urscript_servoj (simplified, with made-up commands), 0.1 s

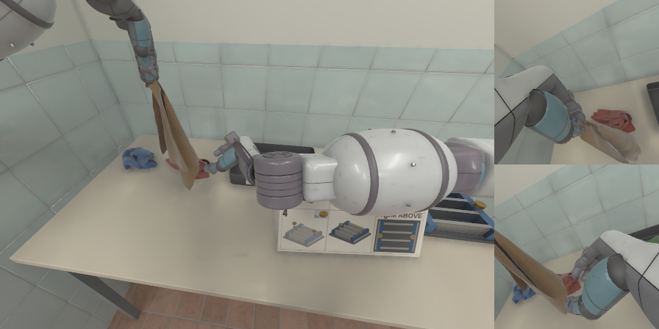R joints 111 36 -96 133 19 -66 150, 617 136 250, 23 80 -56, 96 -27 0, 40, tips 21 28 153, 30 88 155, 6 89 155. L joints 123 57 -67 112 67 -105 67, 699 299 451, 1 1 -100, -93 -37 -1, 0, tips 21 -46 154, 30 -65 155, 6 -61 155. Torso joints 460. Base. Head 6 40. Camera 211 9 588, 76 7 -64, 10 -100 0
right: servoj([1.9416, 0.6259, -1.6746, 2.3175, 0.3378, -1.1563, 2.6237])
right: rq_move(170)
right: set_thumb([0.021, 0.028, 0.153])
right: set_index([0.030, 0.088, 0.155])
right: set_middle([0.006, 0.089, 0.155])
left: servoj([2.1386, 0.9945, -1.1660, 1.9509, 1.1739, -1.8320, 1.1751])
left: rq_move(255)
left: set_thumb([0.021, -0.046, 0.154])
left: set_index([0.030, -0.065, 0.155])
left: set_middle([0.006, -0.061, 0.155])
set_torso([0.460])
set_base([0.000, 0.000, 0.0000])
set_head([0.0978, 0.6994])

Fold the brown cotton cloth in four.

right: servoj([1.7871, 0.5828, -1.5938, 2.2872, 0.1924, -1.1837, 2.6460])
right: set_thumb([0.021, 0.028, 0.154])
right: set_middle([0.006, 0.088, 0.155])
left: servoj([2.1415, 0.9945, -1.1755, 1.9616, 1.1410, -1.8489, 1.2150])
left: rq_move(254)
left: set_thumb([0.024, -0.076, 0.142])
left: set_index([0.029, -0.047, 0.147])
left: set_middle([0.007, -0.052, 0.150])
